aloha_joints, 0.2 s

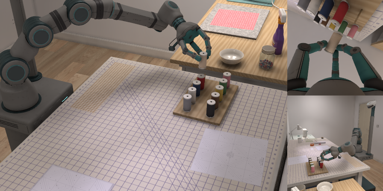R joints -51 45 15 55 -70 73 19, 720 418 164, 78 -47 -42, 51 86 -2, 24, tips 0 -38 181, 10 9 179, -11 8 179. Camera 1133 -1089 1018, -35 74 -57, 91 41 -3
[-0.884, 0.786, 0.264, 0.958, -1.221, 1.270, 0.327, 0.13, 0.000, -0.038, 0.181, 0.010, 0.009, 0.179, -0.011, 0.008, 0.179]

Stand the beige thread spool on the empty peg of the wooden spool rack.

[-0.900, 0.902, 0.231, 0.863, -1.220, 1.282, 0.321, 0.05, 0.000, -0.015, 0.171, 0.006, -0.007, 0.173, -0.006, -0.007, 0.173]
